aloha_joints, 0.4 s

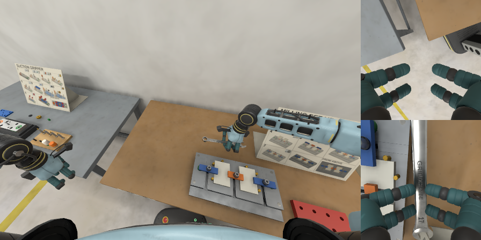R joints 85 60 -107 107 87 -66 53, 433 -239 112, -2 12 -99, 99 -11 -4, 10, tips 19 -14 108, 19 13 108, -19 14 107, -19 -14 108. L joints 81 114 -99 129 -99 74 -110, 274 449 162, 0 1 -100, -58 -82 -1, 29, tips 19 23 109, 19 -23 109, -19 -23 109, -19 23 109. Torso joints 822. Base. Head 0 50. Camera 130 -1 668, 64 0 -76, 0 -100 0
[1.418, 1.997, -1.736, 2.248, -1.723, 1.292, -1.918, 0.26, 0.019, 0.023, 0.109, 0.019, -0.023, 0.109, -0.019, -0.023, 0.109, -0.019, 0.023, 0.109, 1.486, 1.052, -1.873, 1.869, 1.519, -1.153, 0.927, 0.09, 0.019, -0.014, 0.108, 0.019, 0.013, 0.108, -0.019, 0.014, 0.107, -0.019, -0.014, 0.108, 0.822, 0.000, 0.000, 0.000, -0.002, 0.868]

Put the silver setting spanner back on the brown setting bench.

[1.418, 2.003, -1.737, 2.249, -1.722, 1.290, -1.923, 0.26, 0.019, 0.023, 0.109, 0.019, -0.023, 0.109, -0.019, -0.023, 0.109, -0.019, 0.024, 0.108, 1.488, 1.055, -1.873, 1.877, 1.516, -1.154, 0.933, 0.00, 0.019, -0.001, 0.098, 0.019, -0.005, 0.093, -0.019, -0.005, 0.089, -0.019, 0.005, 0.091, 0.822, 0.081, -0.017, 0.223, 0.000, 0.868]
